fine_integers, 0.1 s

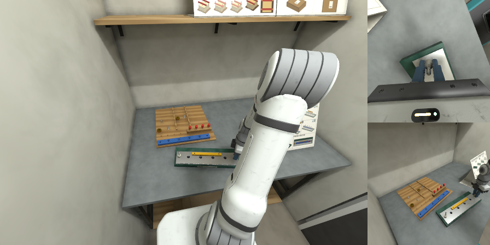R 375 -224 54, -1 1 -100, -86 52 1, 17. Base. Camera 6 135 692, 73 -13 -67, -17 -98 0
37452,-22424,5447,15410,-27342,-143,1700,0,0,0

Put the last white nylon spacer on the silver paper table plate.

37435,-22437,4829,15438,-27387,-67,2738,-13,-1,0
